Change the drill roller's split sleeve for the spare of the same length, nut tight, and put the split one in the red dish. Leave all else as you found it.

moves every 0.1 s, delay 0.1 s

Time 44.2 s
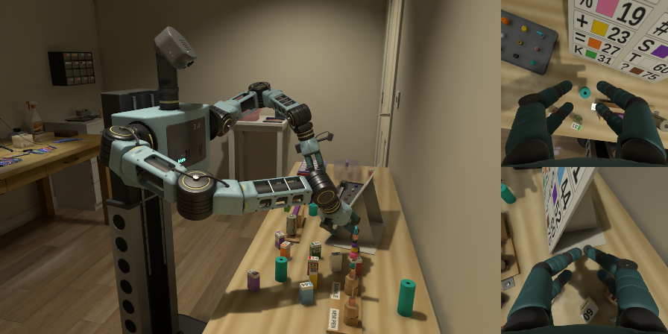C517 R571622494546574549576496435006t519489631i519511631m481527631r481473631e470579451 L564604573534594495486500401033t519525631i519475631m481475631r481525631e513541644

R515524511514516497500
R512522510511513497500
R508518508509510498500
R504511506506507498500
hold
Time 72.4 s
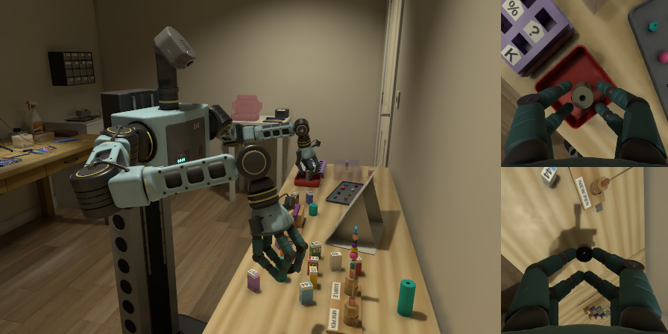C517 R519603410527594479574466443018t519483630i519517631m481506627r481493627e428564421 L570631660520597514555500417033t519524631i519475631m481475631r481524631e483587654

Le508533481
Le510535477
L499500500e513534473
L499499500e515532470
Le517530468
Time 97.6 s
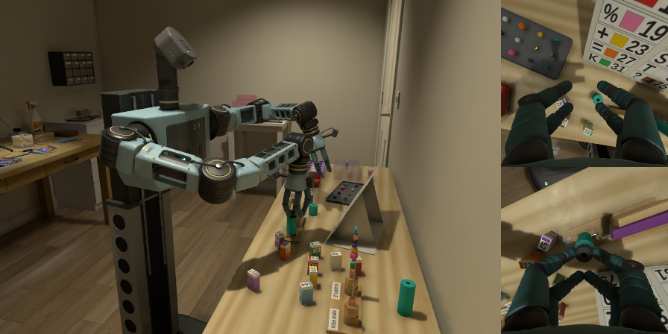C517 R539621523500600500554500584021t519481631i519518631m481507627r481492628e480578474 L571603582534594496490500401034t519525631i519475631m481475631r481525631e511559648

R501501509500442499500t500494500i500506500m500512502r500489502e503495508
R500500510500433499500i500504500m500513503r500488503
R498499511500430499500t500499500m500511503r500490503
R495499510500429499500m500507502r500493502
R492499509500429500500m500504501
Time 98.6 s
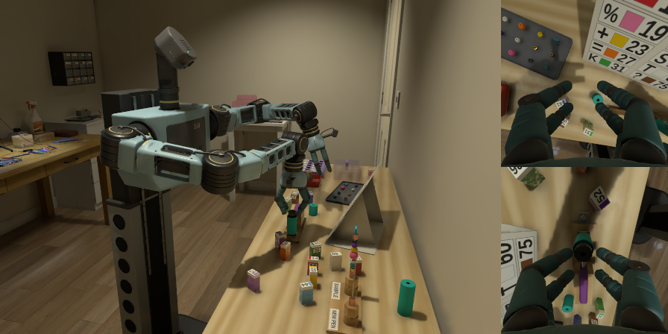C517 R536621530500600500401500514032t519476631i519524631m481524631r481477631e482573476 L571603582534594496490500401034t519525631i519475631m481475631r481525631e511559648

R488499497500429500500e498499491
R489499495500429500500e498498490
R490499492500429500500
R492499490500429500500
R494499489500429500500
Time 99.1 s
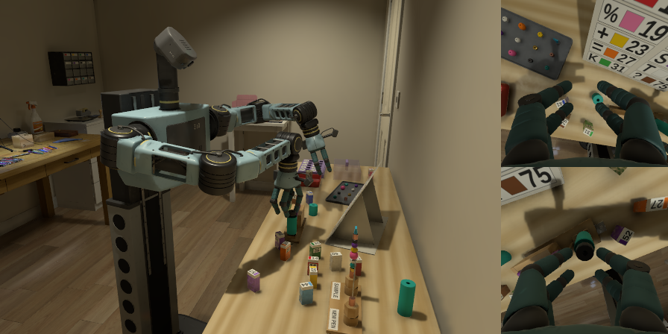C517 R531621528500600500451500413032t519476631i519524631m481524631r481476631e481571470 L571603582534594496490500401034t519525631i519475631m481475631r481525631e511560648

R497500489500429500500
R499499489500429500500
R501499489500428500500
R503499489500428500500
R506499491500429500500
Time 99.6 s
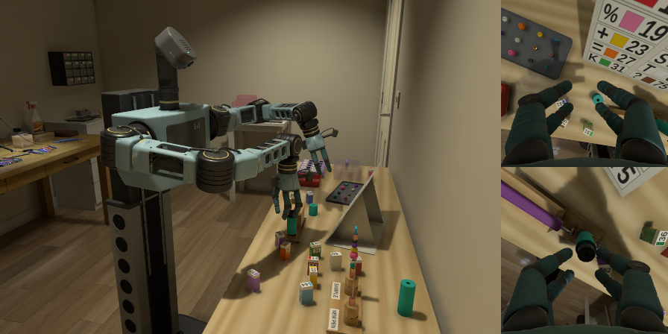C517 R531621523500600500555500416032t519476631i519524631m481524631r481476631e480568466 L571603582534594496490500401034t519525631i519475631m481475631r481525631e511560648

R508499492500429499500
R509500495500429500500
R509499497500430500500
R508499499500439500500
R506499500500451499500
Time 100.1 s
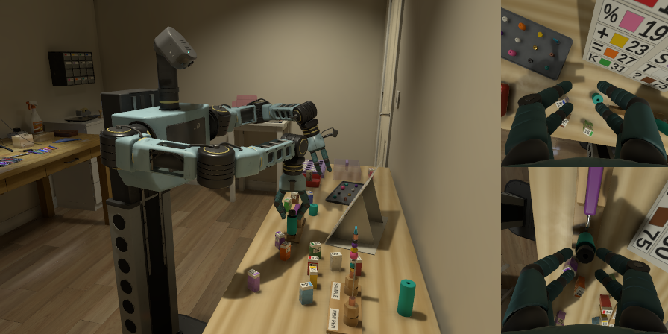C517 R535621521500600500600500498032t519476631i519524631m481524631r481476631e481566467 L571603582534594496490500401034t519525631i519475631m481475631r481525631e511560648

R503499500500470499500
R501499500500486500500
hold
R498500500500499500500
hold
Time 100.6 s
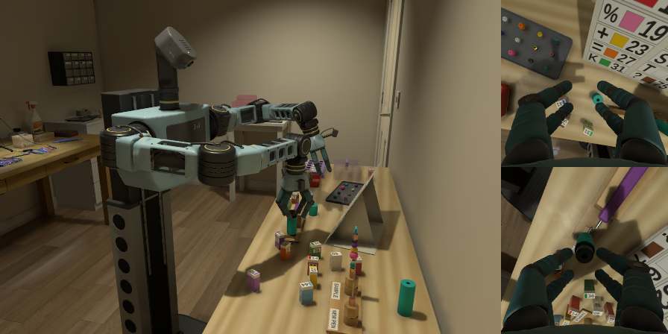C517 R537621521500600500595500532032t519476631i519524631m481524631r481476631e481565468 L571603582534594496490500401034t519525631i519475631m481475631r481525631e511560648

hold
R499499499t500506500i500493500m500494500r500506500
R499499499501502500500t500512500i500487500m500488500r500512500
R498499498501507500500t500512500m500488500r500512500
R496500498500515500500t500502499i500495498m500496499r500504499
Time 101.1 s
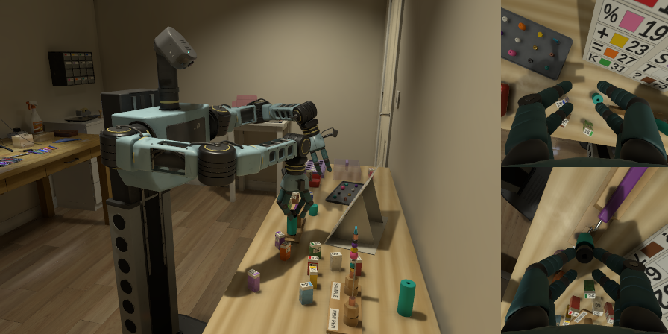C517 R537621521500600501595500530019t519483632i519519633m481515631r481485631e481565468 L571603582534594496490500401034t519525631i519475631m481475631r481525631e511559648

R494500498500527500500t500508495i500483492m500488494r500511494e499506498
R493500499500540500500t500516492i500472485m500479488r500520488
R491500500500552500500t500520490i500470483m500477486r500523486
R489499502500560500500t500522490i500469483m500481489r500519489
R489499503500565500500r500518490
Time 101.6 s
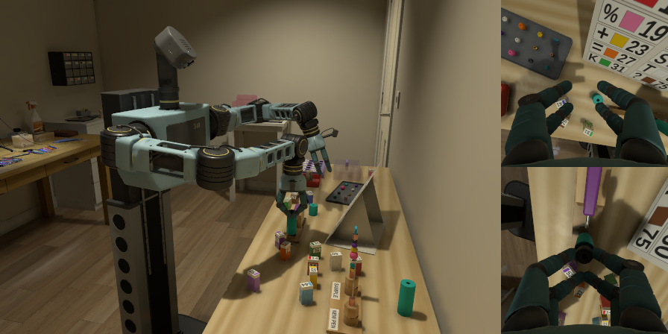C517 R534621521500600500595500469017t519483630i519517631m481505626r481494626e480567466 L571603582534594496490500401034t519525631i519475631m481475631r481525631e511559648

R489499505500566500500t500521491
R491499507500567500500
R492499509501567500500
R494499510501567500500
R496499511501567501500
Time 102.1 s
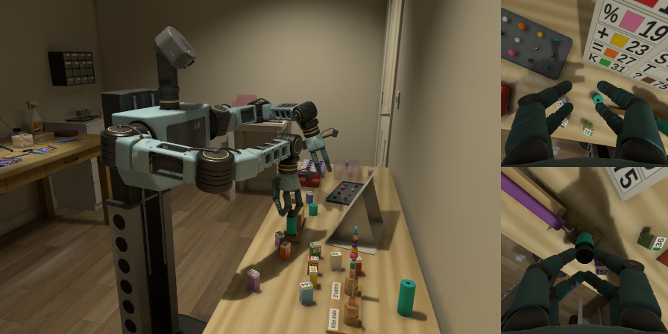C517 R531621524501600500533500405017t519484630i519517631m481505627r481494626e480568466 L571603582534594496490500401034t519525631i519475631m481475631r481525631e511559648

R499500511501567501500e503508512
R500500511500567500500
R502500510500567500500
R504499509500565500500
R504499507501552500500
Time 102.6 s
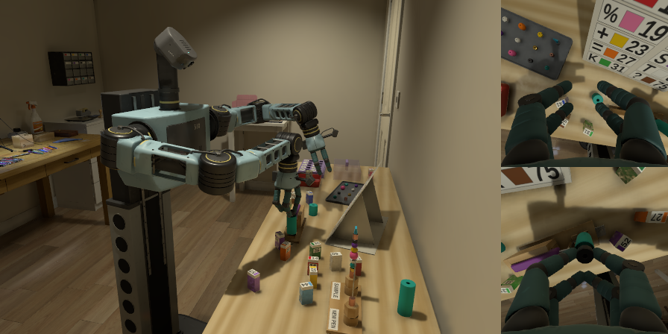C517 R532621528500600500436500423017t519484630i519517631m481505627r481494626e481571470 L571603582534594496490500401034t519525631i519475631m481475631r481525631e511560648

R503500505501537500500
R502500504500527500500
R501500503500523500500
R501500503500522500500
R502500503501522500500
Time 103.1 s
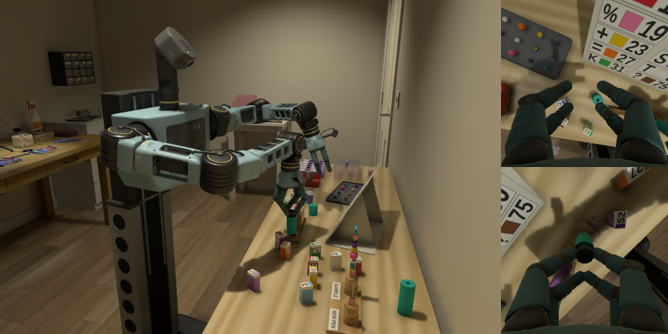C517 R534621529500600500405500470017t519484630i519517631m481505627r481494626e482571473 L571603582534594496490500401034t519525631i519475631m481475631r481525631e511560648

R502500503501522500500
R502499503501522500500
R502500502500522500500
R502500502500522500500
R502500501500522500500
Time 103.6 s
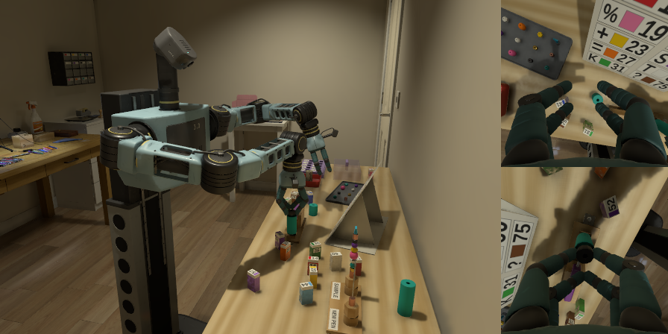C517 R536621529500600500400500504017t519484630i519517631m481505627r481494626e482572475 L571603582534594496490500401034t519525631i519475631m481475631r481525631e511560648

R502500501501524500500
R504500500501537500500e500505506
R506500498500552500500e500506508
R507500496500562500500
R507500494500566500500
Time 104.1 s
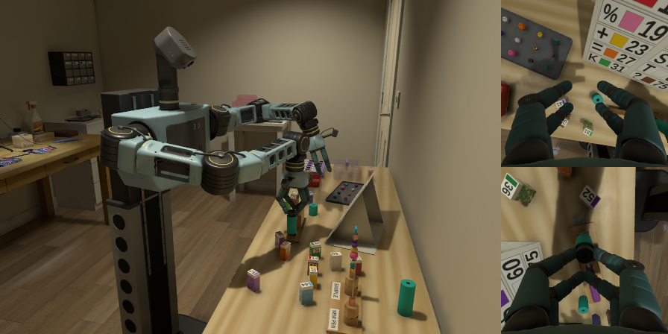C517 R538621529500600500416500554017t519484630i519517631m481505627r481494626e482573476 L571603582534594496490500401034t519525631i519475631m481475631r481525631e511559648

R505500493501567500500
R504500491501567500500
R501500490500567500500
R500500490500566500500
R498500491500559500500
